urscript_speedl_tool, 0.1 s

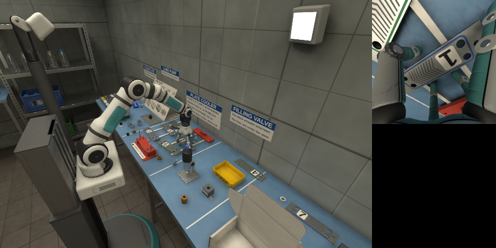R -3 771 1045, 0 100 0, 86 -1 51, 80, tips 0 -48 147, 113 -36 130, 28 39 146, -29 39 146, -113 -36 130. Base. Camera 786, 0 51 86, 100 0 0

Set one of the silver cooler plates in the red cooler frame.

speedl(in_tool([-0.004, 0.001, -0.004, 0.00, 0.00, 0.00]), a=5)
rq_move(126)
set_thumb([0.000, 0.000, 0.000])
set_index([0.000, 0.000, 0.000])
set_middle([0.000, 0.000, 0.000])
set_ring([0.000, 0.000, 0.000])
set_little([0.000, 0.000, 0.000])
set_base([0.000, 0.000, 0.00])
